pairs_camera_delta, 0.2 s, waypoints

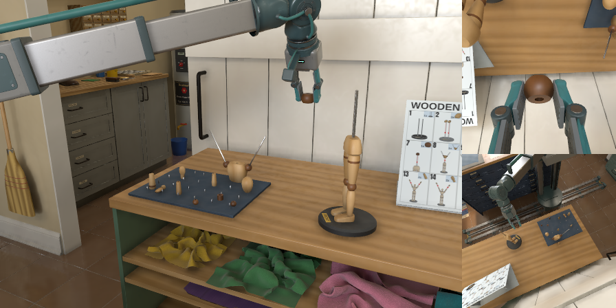R 183 -142 967, 22 69 69, -90 -13 42, 30. Base. Camera 474, -2 -95 -30

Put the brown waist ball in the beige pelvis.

position x=+50 y=-29 z=-37 rotation rx=+0.3 ry=-2.8 rz=-1.2 grip=-30 | base forward=+0 left=+0 turn_left=+0.0
